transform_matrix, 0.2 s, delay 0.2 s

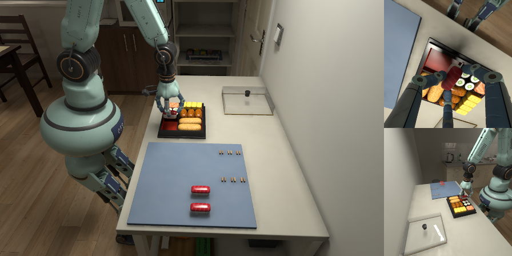R 305 -19 80, 0 0 -100, 5 100 0, 44, tips 0 -11 147, 34 20 147, -34 19 147. Base. Camera 424 -834 641, -2 79 -62, 100 3 0
matrix: -0.999 0.048 -0.004 0.305 0.048 0.999 0.001 -0.019 0.004 0.001 -1.000 0.080; gripper: 0.044; thumb: 0.000 -0.011 0.147; index: 0.034 0.020 0.147; middle: -0.034 0.019 0.147
base: 0.000 0.000 0.000

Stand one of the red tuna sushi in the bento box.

matrix: -0.999 0.039 -0.005 0.308 0.039 0.999 0.038 -0.018 0.006 0.038 -0.999 0.075; gripper: 0.030; thumb: 0.000 -0.009 0.146; index: 0.030 0.018 0.146; middle: -0.030 0.018 0.146
